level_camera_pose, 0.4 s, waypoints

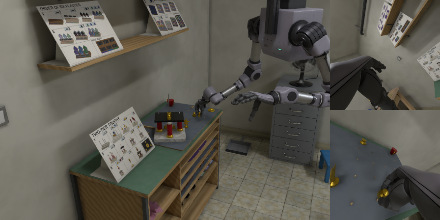R 220 900 2071, 0 100 0, -46 0 89, 18, tips 14 30 124, 22 64 126, 5 62 125, -12 42 56, -28 40 51. L 331 548 1281, -71 65 -26, 68 73 -1, 96, tips 15 12 123, 26 -105 124, 5 -106 125, -16 -106 122, -40 -102 103. Base. Camera 975, -2 38 92, 100 4 0
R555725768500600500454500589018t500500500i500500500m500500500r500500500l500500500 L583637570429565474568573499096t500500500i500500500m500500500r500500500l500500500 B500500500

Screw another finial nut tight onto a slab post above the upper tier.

R547715759499600500420499560003t504528489i499483494m500487495
